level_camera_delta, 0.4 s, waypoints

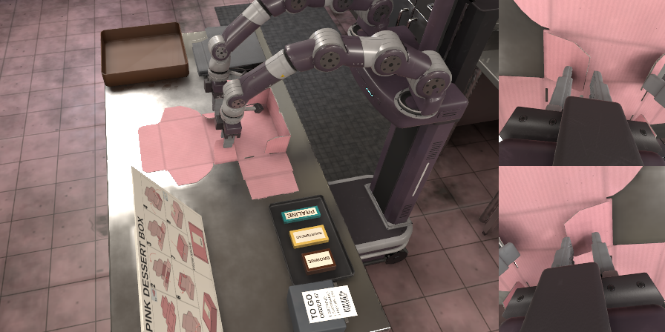R -98 1037 1145, -6 98 -20, -25 18 95, 30. L -62 1036 1006, -15 98 16, -21 -19 96, 30. Base. Camera 1086, 1 76 65, 100 -1 0

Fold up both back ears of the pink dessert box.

R491482539513502503510 L510482461488499497510 B500500500
